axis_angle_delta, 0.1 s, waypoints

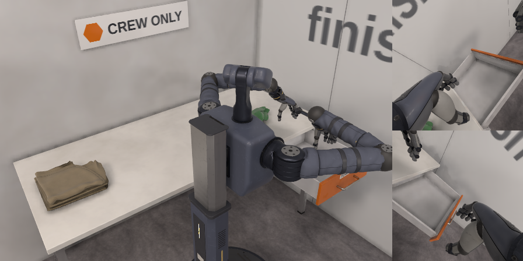R 473 -78 991, 0 1 -100, 100 8 0, 72, tips 15 3 124, 21 90 125, 4 91 125, -13 91 122, -27 89 109. L 539 184 993, 0 0 -100, -94 34 0, 72, tips 14 -3 125, 21 -91 125, 4 -91 125, -13 -91 122, -28 -93 108. Base. Camera -729 -847 1877, 48 71 -51, 82 -58 -4

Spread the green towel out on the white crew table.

right position: -0.1 0.0 0.1; rotation: 0.09 -0.89 -0.44 0.5; gripper: 7.3; thumb: 0.0 0.0 0.0; index: 0.0 0.0 0.0; middle: 0.0 0.0 0.0; ring: 0.0 0.0 0.0; little: -0.1 0.3 -0.1
left position: -0.1 0.0 0.0; rotation: 0.42 -0.85 0.33 0.3; gripper: 7.3; thumb: 0.0 0.0 0.0; index: 0.0 0.0 0.0; middle: 0.0 0.0 0.0; ring: 0.0 0.0 0.0; little: 0.0 0.0 0.0
base: 6.7 0.0 0.0
